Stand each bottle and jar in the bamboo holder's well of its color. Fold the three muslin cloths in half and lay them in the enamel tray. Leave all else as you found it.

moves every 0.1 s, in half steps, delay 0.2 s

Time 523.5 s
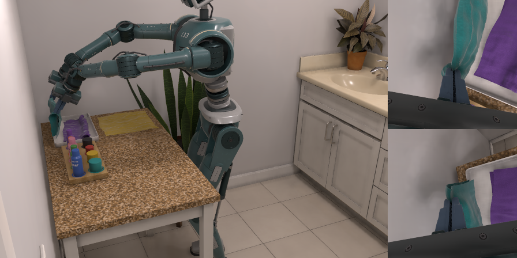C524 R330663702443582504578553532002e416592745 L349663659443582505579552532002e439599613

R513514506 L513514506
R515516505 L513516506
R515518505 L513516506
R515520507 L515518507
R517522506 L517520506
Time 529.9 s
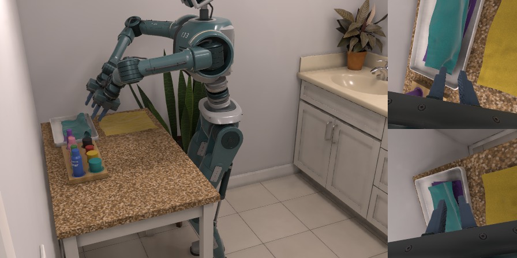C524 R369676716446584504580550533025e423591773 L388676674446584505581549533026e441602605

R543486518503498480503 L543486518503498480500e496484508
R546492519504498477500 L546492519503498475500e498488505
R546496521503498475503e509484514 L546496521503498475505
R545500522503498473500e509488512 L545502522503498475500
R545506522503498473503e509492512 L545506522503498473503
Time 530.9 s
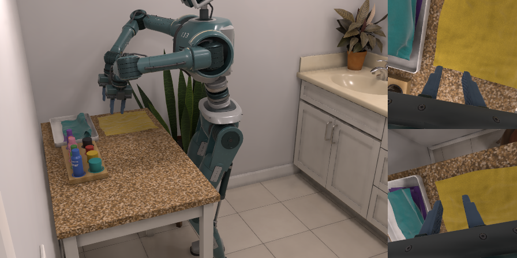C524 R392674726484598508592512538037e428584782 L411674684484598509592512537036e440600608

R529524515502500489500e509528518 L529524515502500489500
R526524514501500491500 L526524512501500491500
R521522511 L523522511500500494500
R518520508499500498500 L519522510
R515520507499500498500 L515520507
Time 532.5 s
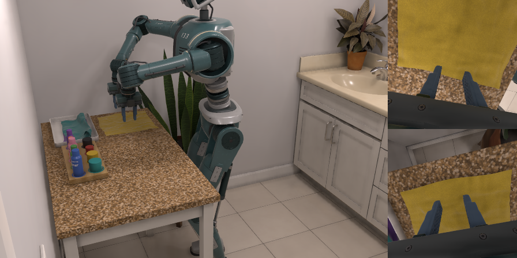C524 R404685732496600509592500538040e431592787 L423685689496599510593500538039e440609613

Re486456473
Re487456471
R501502502e485458465
Re487460464 L500500500
hold
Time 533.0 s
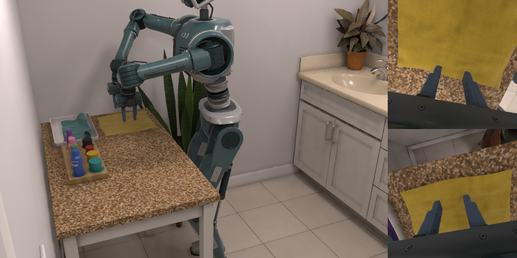C524 R404685732496600509592500538040e428584782 L423685689496599510593500538039e440609613

hold
hold
hold
hold
R500504500 L499504498
R500508500 L500508500
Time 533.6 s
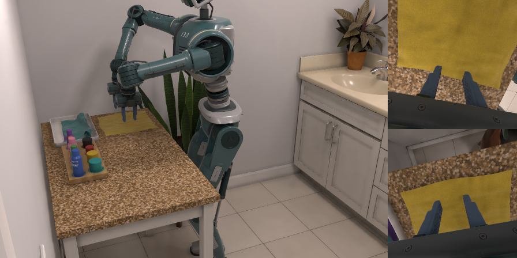C524 R404685732496600509592500538040e427578777 L423685689496599510593500538039e440608613

R500514500e500516504 L502514499
R500518500e498524507 L502520499
R500522500e497528503 L500524500
R500524500e496528500 L501524502
R500528500e500530504 L503526501
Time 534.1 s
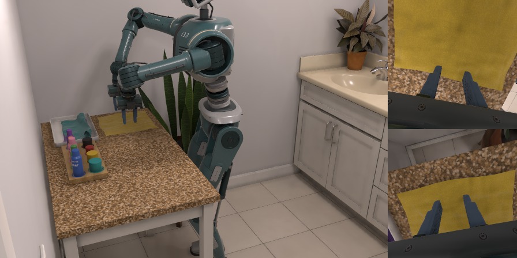C524 R404688732496600509592500538040e426581778 L423688689496599510593500538039e440610613

R498526501e499528503 L502526499
R500524500e498526501 L502526499
R500520500e498520501 L500520500
R500516500e502526506 L501516502
R498510501e502518506 L500510500
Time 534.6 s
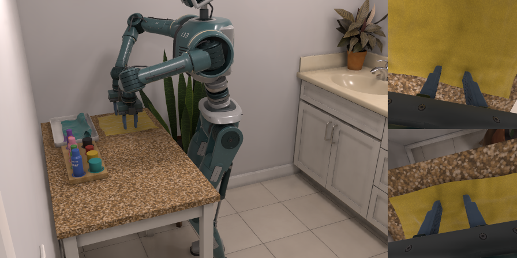C524 R404695732496599509592500538040e426588778 L424695689496599510593500538039e441614614

Re503510503 L500506500
Le498496501
hold
R499498498
hold
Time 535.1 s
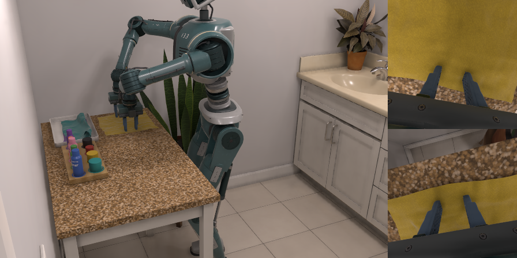C524 R404697732496600509592500538040e426592779 L423696690496599510593500538039e441615615

hold
hold
R500502500 L500502500
R500506500 L500506500
R500508500 L500508500
R500506500 L500506500
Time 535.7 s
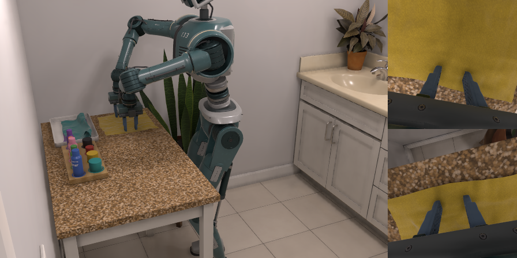C524 R404697732496600509592500538040e426592779 L424697690496599510593500538039e441615615

R498506501
hold
hold
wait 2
R498506501500500500495 L500506500500500500496
R498504501
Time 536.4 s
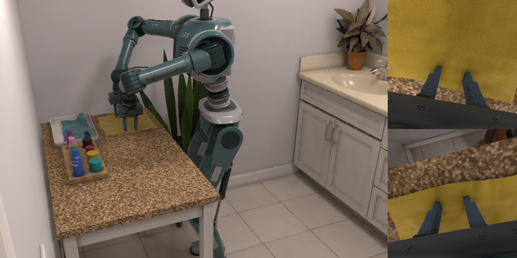C524 R404698732496600509592500538040e426592779 L424697690496599510593500538039e441615615

hold
hold
R501506502500500500495 L497506499500500500494
hold
hold
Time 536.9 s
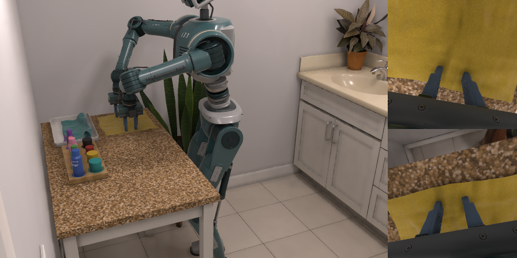C524 R404698732496600509592500538035e426592779 L424697690496599510593500538036e441615615

hold
R501504502500500500495 L497506499500500500495
hold
R498506501
hold
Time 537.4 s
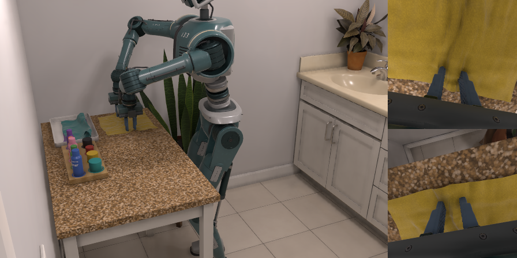C524 R404698732496600509592500538026e426592779 L424697690496599510593499538026e441615615

R498506501502500499495 L498506501500500500495
hold
hold
hold
R501506502500500500495 L500506500500500500495
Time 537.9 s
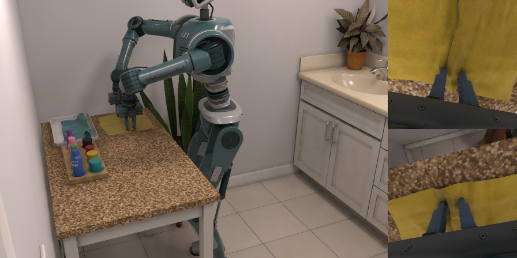C524 R404698732496599510592500538021e425592778 L424697690496599510593500538021e441615616

hold
R501504502500500500500
R501506502
R501506502500500500495 L499506498500500500495
hold
hold
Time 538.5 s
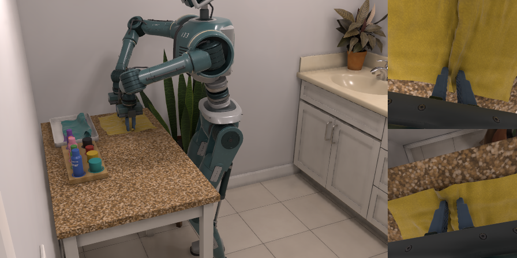C524 R404698732496599509592500538013e426592778 L424697690496599510593500537013e441615616

hold
R499506503500500500496 L499506498500500500496
hold
L499508498
hold
R498506501500500500497 L499506498500500500497
hold
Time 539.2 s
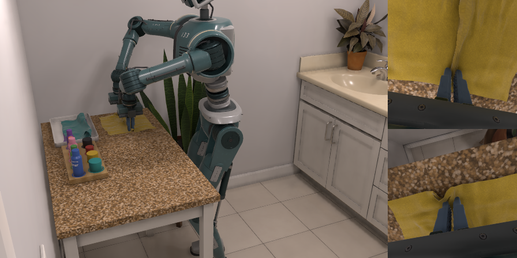C524 R404698732496600509592500538006e426592779 L424697690496599510593500537006e441615615

hold
hold
R498506501500500500497 L499508498499498498497
hold
hold
hold
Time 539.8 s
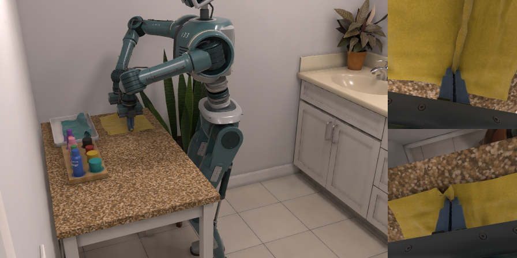C524 R404698732496600509592500538002e426592779 L424697690496599510592499538002e441615615

R498504501 L499506498498502501500
R498502501503500501500e502508506 L499502498
R498496501e504512511 L499498498498500501500
R500490500e508508514 L499492498
R501486502e508502514 L500484500
R501480502e509500514 L500480500
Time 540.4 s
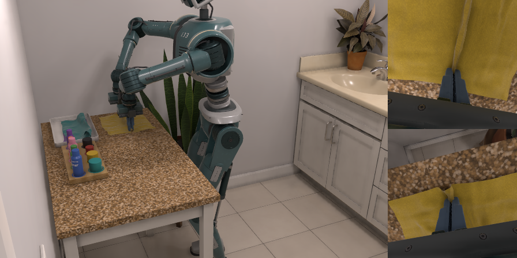C524 R404697732496599510592500538002e426594780 L423697690496599509593500538002e441615616

R500476500e508498516 L500478500
R502474499e510500515 L498474501
R500470500e514504520 L498470501
R499466498e511500519 L498468501
R502464499e511496517 L501466502
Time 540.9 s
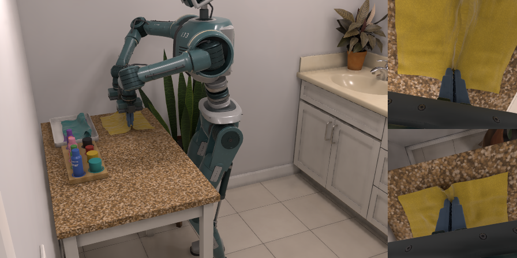C524 R404692732496599510592500538002e429594784 L423692690496599509593500538002e440612615

R502460499e509486512 L501462502e497488499
R502458499 L499458503e497476493
R499456498 L498456501503500501500
R499454498503500501500 L498454501
R500452500505500502500 L498452501504500500500
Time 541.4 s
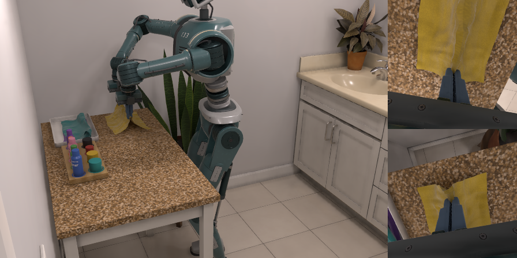C524 R404681732496599510592500538002e432592788 L423681690496599509593501538002e440607613

R499450498505500502500 L498450501504500500500
R497448499505500502500 L496448500505500502500
R493446498505500502500 L495446498506500504500
R490446497506500504500 L490446495506500504500
R483448494507500506500 L483448494507500506500
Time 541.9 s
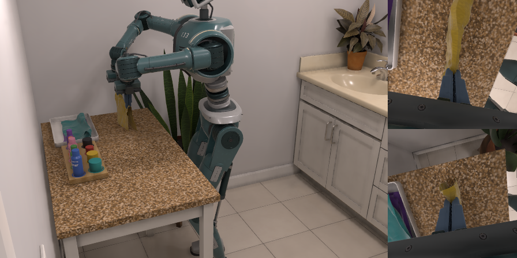C524 R404667731494599514592501538002e433586789 L423668690494599513593500537002e439600610

R474452488507500506500e491470482 L475450490505500509500e504470482
R462460484505500509500 L465458486504500509500e506472481
R454468481502502512500 L454470481502500512500e505480485
R447480479501502515500 L445480478501500515500
R445488478499500515500 L442486477499502515500
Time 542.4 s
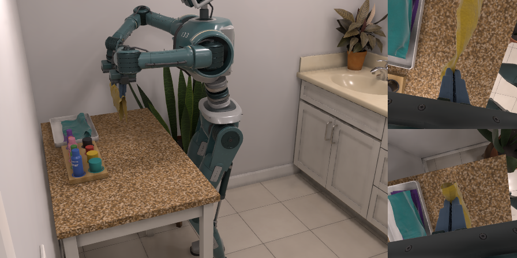C524 R397655729487597519592505538002e432579785 L416655687487598518592505538002e441593605

R441490475498500518500 L442490477497502516500
R441494475496500518500e485494476 L444494476497500516500
R442496477494500517500 L441496475496500517500
R442498477494500517500 L441498475494500517500
R442500477494500517500 L442502477492500518500
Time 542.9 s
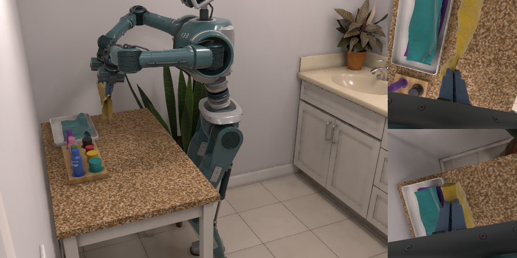C524 R382652723473595518591519537002e428578779 L401652681474595517591519537002e442591602

R441500475492498518500 L442500477492500518500
R442500477492498518500 L444498476494500517500
R442500477494500517500 L444498476494500517500
R444500476493500515500 L446502475493500515500
R445500478493500515500 L447502477493500515500e498496507
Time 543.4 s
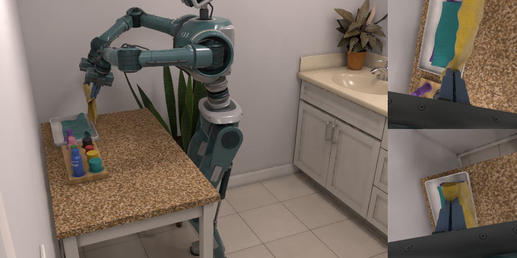C524 R368652717460591512587533536002e424580774 L387652676461591512588533535002e442591602

R447502479495500515500e488508474 L447502477494500513500
R449502479494500513500e487504471 L447502479496500512500
R448502477495500510500 L449504479496500512500
R452508480497500510500 L451508478495500510500
R452506482497500510500 L452504480496500508500
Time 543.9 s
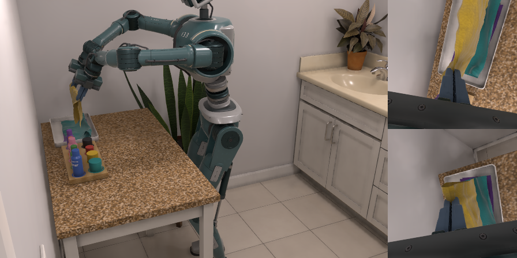C524 R353652711449586507582546534002e421582767 L372652670449586507582546533002e441590604

R454504481496500508500 L456506480498500505500
R457506482 L459508481498500505500
R457508482499500503500 L459508483
R460510485499500503500 L462508484
R465510486 L465510486
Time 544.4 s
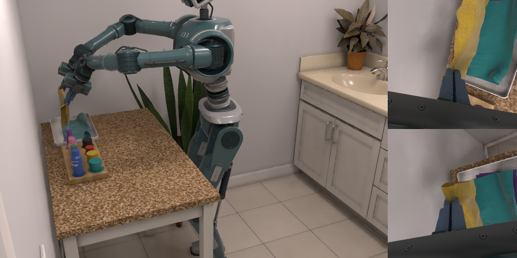C524 R340654705444582506579552532002e418587758 L359654664443582505579553531002e440594606

R467508487 L467510487
R469508486 L470510488
R472510487 L472510487
R475510490 L477510489
R478508491 L479508491
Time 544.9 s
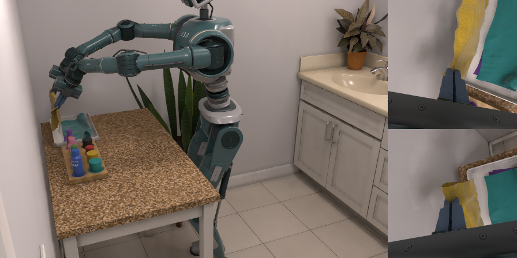C524 R331657702443582505579552532002e416591749 L350657660443582505579553531002e439597611

R482508492 L482508492
R485506495 L485506495
R488504496 L490504495
R492504496 L492502496
R495502498 L495502498
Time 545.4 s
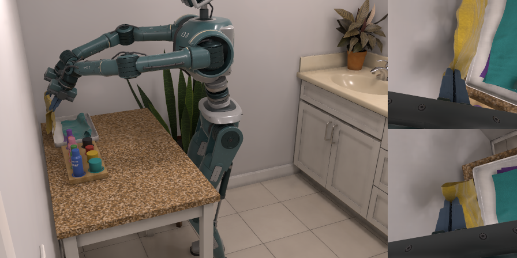C524 R326659700443582505579553532002e416595741 L344659658443582505579553531002e438600615

hold
hold
hold
hold
hold
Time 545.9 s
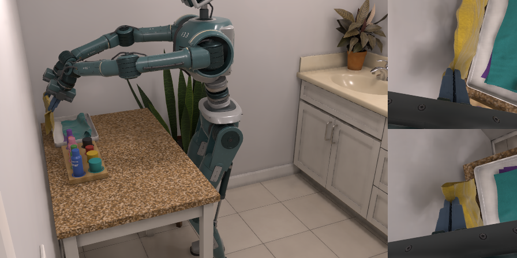C524 R325659699443582505579553532002e416596739 L344659658443582505579553531002e438601616

hold
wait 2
R501500502 L500502500501498502500
R503502501499498503500 L502504499
R505504502 L504506500
R506508504 L508506504
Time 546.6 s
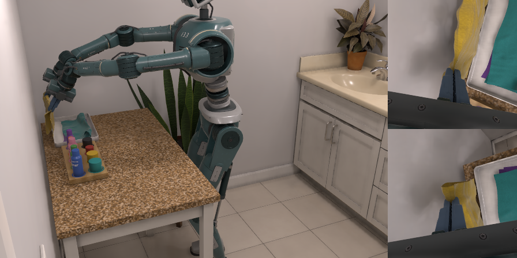C524 R325659699443582505579553532002e416596739 L344659658443582505578553532002e438601616

R508510504 L508510504
R510512505 L510512503
R513514506 L512514504
R515514505 L515514505
R515516505 L515516507
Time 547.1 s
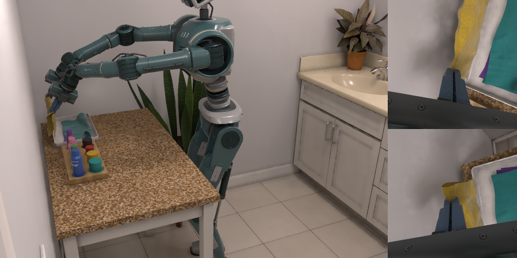C524 R327661700442581504578554533002e416596743 L345661659442582505578553532002e439602615

R515518507499502498500 L515518507
R518520508 L518520508e499496496
R520520507 L518520508e502500493
R521520509 L520518507e500506494
R521522509 L520522507e500508496
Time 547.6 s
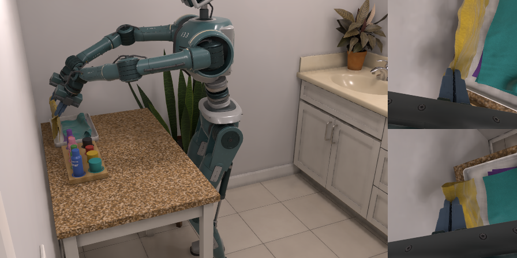C524 R331665702443582504578553532002e416597747 L349665660442582505578553532002e439602613

R521522509 L520520507
R521522509 L522522509
R522524509 L523522511
R522522509 L523522511
R525522510 L522522509
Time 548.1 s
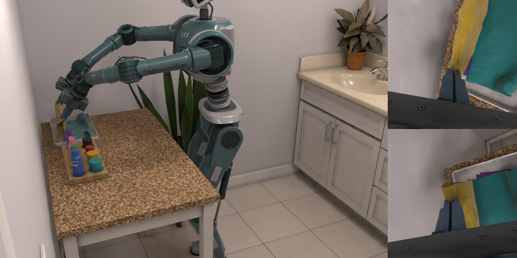C524 R337671704443582504578553532002e417597752 L355671663442582505578553532002e440604611

R525522510 L522522509
R523522511 L522520509
R521520509e502498510 L522520509
R521518509 L522518509
R521516509 L521518509
